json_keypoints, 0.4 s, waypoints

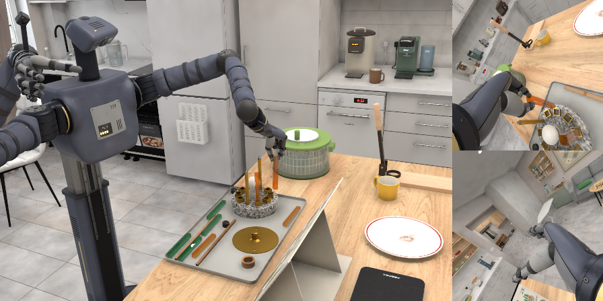R 517 -380 647, 95 29 -13, 30 -95 5, 96, tips 15 -12 123, 21 106 124, 4 106 125, -13 107 122, -28 104 102. L 587 331 197, -9 6 -99, -43 -90 -1, 2, tips 15 -35 124, 16 -59 126, 7 -45 63, -10 -43 56, -22 -42 51. Camera 1409 -892 866, -60 70 -40, 77 63 -6
{"right": {"points": [403.4, -415.2, 663.0, 499.6, -324.8, 644.4, 534.5, -435.3, 649.8], "thumb": [14.9, -12.0, 123.1], "index": [21.1, 105.6, 124.2], "middle": [3.9, 106.3, 125.3], "ring": [-12.5, 106.7, 121.6], "little": [-28.2, 104.4, 102.2]}, "left": {"points": [598.3, 324.3, 316.1, 582.4, 321.4, 196.7, 591.8, 341.5, 197.0], "thumb": [15.1, -34.7, 124.5], "index": [15.7, -59.2, 126.3], "middle": [6.9, -44.6, 63.2], "ring": [-10.0, -43.2, 56.3], "little": [-22.0, -41.8, 51.3]}}

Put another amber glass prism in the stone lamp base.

{"right": {"points": [403.6, -415.9, 662.7, 499.8, -325.5, 644.1, 534.7, -436.0, 649.5]}, "left": {"points": [597.3, 328.5, 315.5, 582.0, 326.2, 196.0, 590.1, 344.5, 196.3], "thumb": [17.0, -49.0, 120.0], "index": [18.2, -45.0, 121.6], "middle": [6.9, -44.5, 63.0], "ring": [-10.1, -43.2, 56.2], "little": [-21.5, -41.7, 51.7]}}
